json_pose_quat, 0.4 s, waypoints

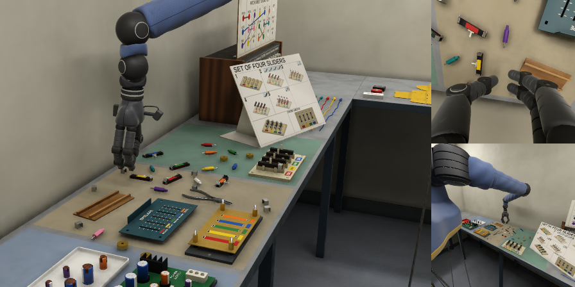R 870 -437 933, 7 -2 -100, 39 92 1, 18, tips 0 -21 177, 15 19 178, -15 20 178. Base. Camera 902 998 1465, -18 -93 -32, -98 18 2
{"arm": {"position": [0.870, -0.437, 0.933], "rotation": [0.038, 0.197, 0.980, 0.000], "gripper": 0.018, "thumb": [0.000, -0.021, 0.177], "index": [0.015, 0.019, 0.178], "middle": [-0.015, 0.020, 0.178]}, "base": [0.000, 0.000, 0.000]}

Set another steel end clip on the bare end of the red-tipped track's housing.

{"arm": {"position": [0.964, -0.435, 0.917], "rotation": [0.049, 0.259, 0.965, 0.010], "thumb": [0.000, -0.022, 0.177], "middle": [-0.015, 0.019, 0.178]}}
